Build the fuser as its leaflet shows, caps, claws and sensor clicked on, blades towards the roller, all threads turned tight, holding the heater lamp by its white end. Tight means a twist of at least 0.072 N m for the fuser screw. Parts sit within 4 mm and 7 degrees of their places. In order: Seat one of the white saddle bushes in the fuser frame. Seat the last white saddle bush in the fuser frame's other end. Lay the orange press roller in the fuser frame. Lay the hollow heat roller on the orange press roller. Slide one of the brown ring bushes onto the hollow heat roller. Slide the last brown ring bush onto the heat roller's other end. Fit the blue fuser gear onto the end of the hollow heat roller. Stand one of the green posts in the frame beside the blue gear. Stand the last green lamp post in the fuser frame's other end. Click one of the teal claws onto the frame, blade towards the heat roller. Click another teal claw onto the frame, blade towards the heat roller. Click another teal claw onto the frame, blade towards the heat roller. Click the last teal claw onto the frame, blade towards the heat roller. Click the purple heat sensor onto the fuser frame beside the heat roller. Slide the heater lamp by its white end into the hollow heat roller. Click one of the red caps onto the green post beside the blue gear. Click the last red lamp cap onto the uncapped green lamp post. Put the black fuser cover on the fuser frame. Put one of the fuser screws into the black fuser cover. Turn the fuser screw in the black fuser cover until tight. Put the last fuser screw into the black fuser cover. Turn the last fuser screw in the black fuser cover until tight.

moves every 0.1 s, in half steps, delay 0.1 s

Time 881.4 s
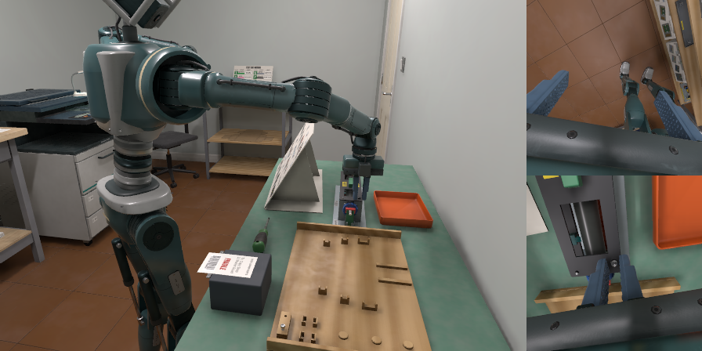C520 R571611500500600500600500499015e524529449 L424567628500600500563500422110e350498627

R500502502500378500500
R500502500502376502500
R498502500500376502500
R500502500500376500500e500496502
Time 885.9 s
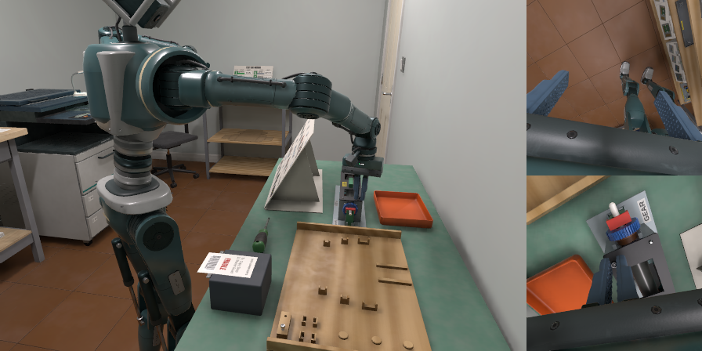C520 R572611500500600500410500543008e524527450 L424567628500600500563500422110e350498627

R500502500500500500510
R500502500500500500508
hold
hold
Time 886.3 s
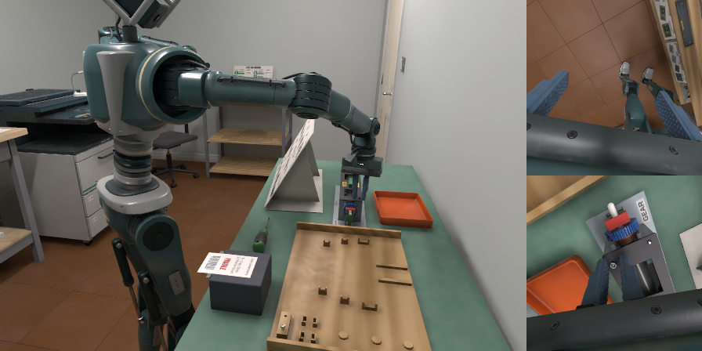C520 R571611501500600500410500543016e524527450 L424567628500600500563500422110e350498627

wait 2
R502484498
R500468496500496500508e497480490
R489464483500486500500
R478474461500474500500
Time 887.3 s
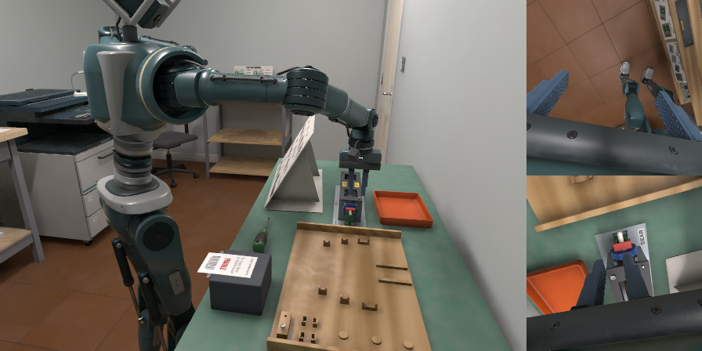C520 R566603490500600500402500520024e519523436 L424567628500600500563500422110e350498627

R455506416500446500500
R448510401500436500500
R442512393500430500500
R440512391500428500500
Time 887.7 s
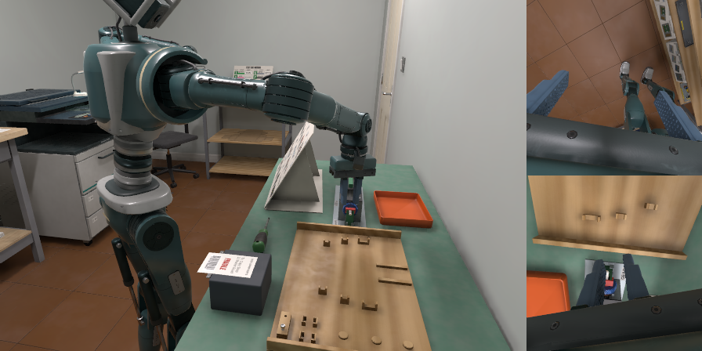C520 R556603472500600500402500481024e509525419 L424567628500600500563500422110e350498627

R440512391500426500500
R440514389498426502500e402514433
R440514389498428502500e399518444
R442514389500428500500
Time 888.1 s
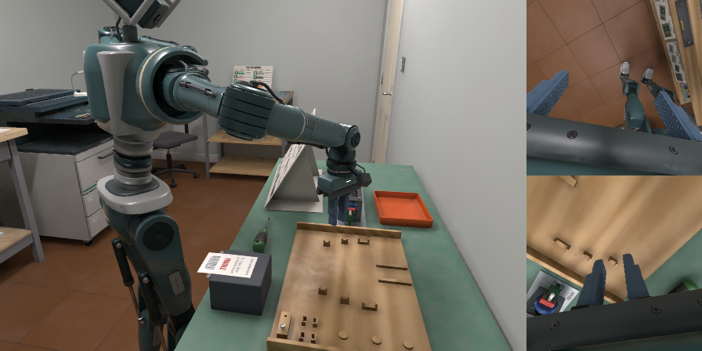C520 R544606449500600499425500434024e489527403 L424567628500600500563500422110e350498627

R442512391500426500500
R440512389500426500500e400494470
R440512391500426500500e407496479
R442514391500428500500e411494485
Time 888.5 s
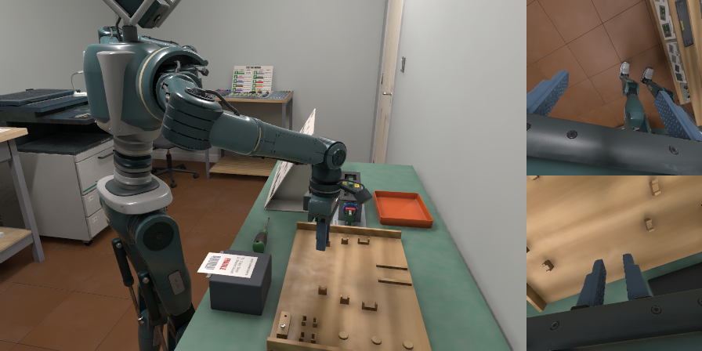C520 R531609426500600499468499405024e468528395 L424567628500600500563500422110e350498627

R444512395500430500500e425490492
R448512401498434500500e434488496
R455514416498444500500e452492501
R462518430500452502500e462496500
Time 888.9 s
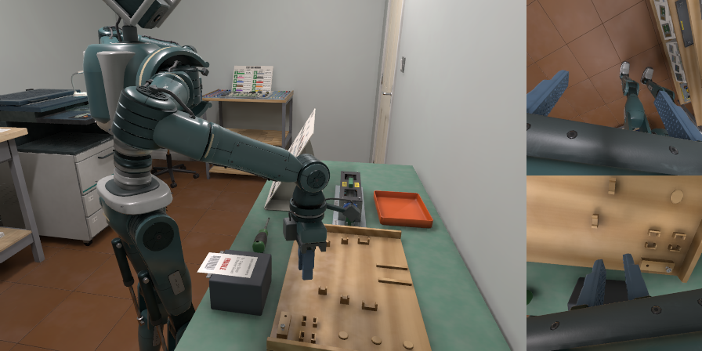C520 R519611404500600499518499402024e451526392 L424566628500600500563500422110e350498627

R464524434500454502500e472502502
R464532432500456500500e478506501
R469532442500462500500e482510503
R478526457500472500500
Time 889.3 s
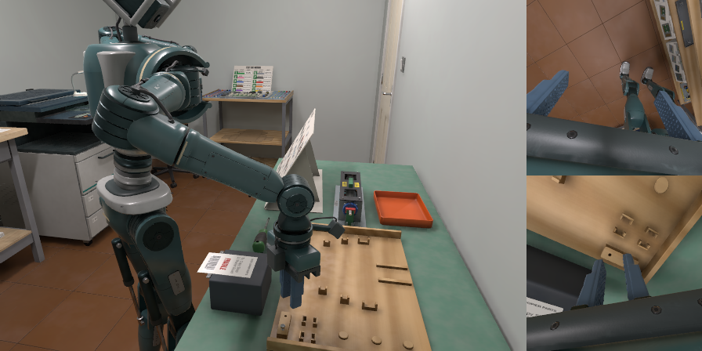C520 R511616389499600500549500413024e444527393 L424567628500600500563500422110e350498627

R489518479500484500500
R498514492
R500508498498498500500
hold
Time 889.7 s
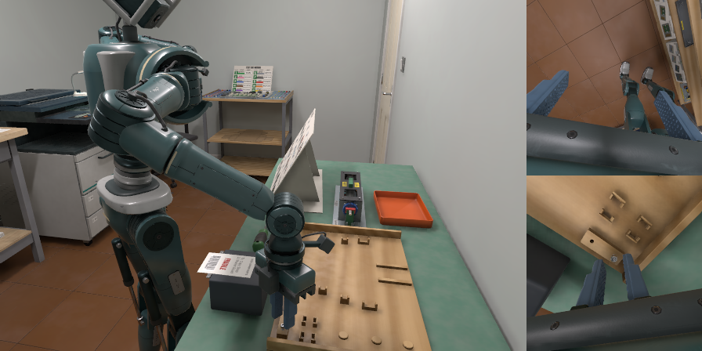C520 R507620383499600500561500420024e443529393 L424567628500600500563500422110e350498627

hold
hold
R500504502500500498500
R500508502
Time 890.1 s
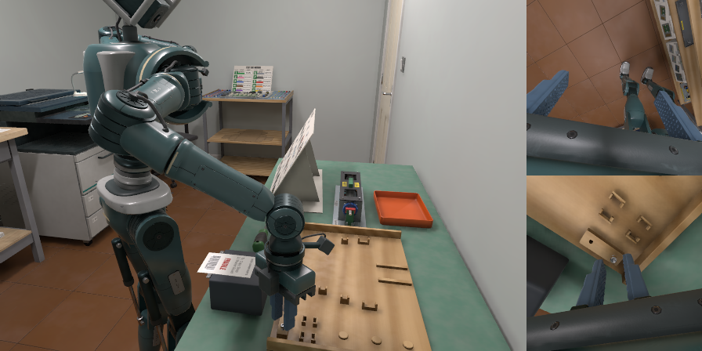C520 R507621383499600499561500421024e443529393 L424567628500600500563500422110e350498627

R500512502
R502512500
hold
hold
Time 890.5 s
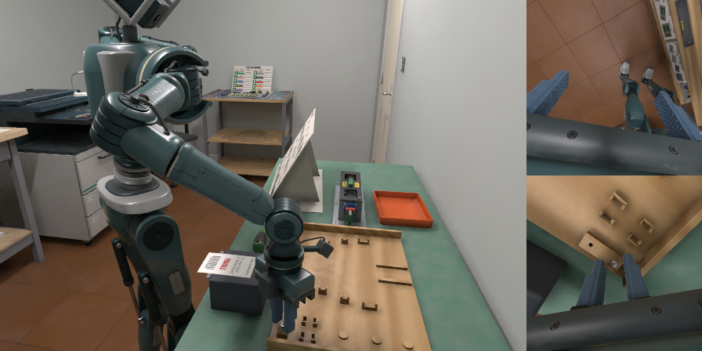C520 R507623383500600499561499421024e444529393 L424567628500600500563500422110e350498627

R500500500
R500500500500500500477
hold
hold
hold
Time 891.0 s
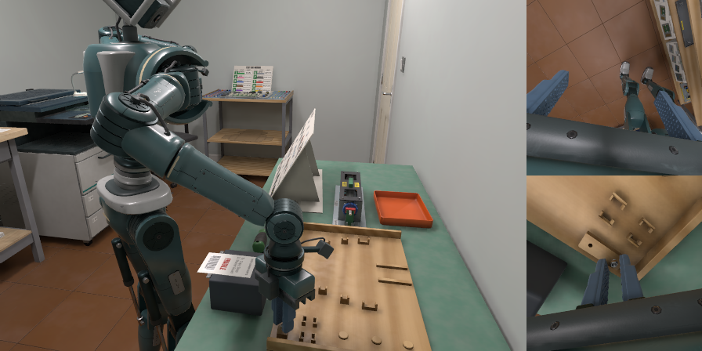C520 R507623383500600499561499421011e444530393 L424567628500600500563500422110e350498627

hold
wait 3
R500492500
R500482500
R500470500
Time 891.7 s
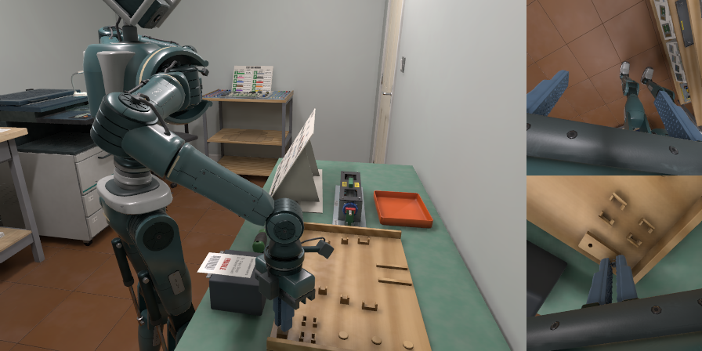C520 R508623383500600499561499421008e444529393 L424567628500600500563500422110e350498627

R500464500
R500468500
R500476500
R500488500
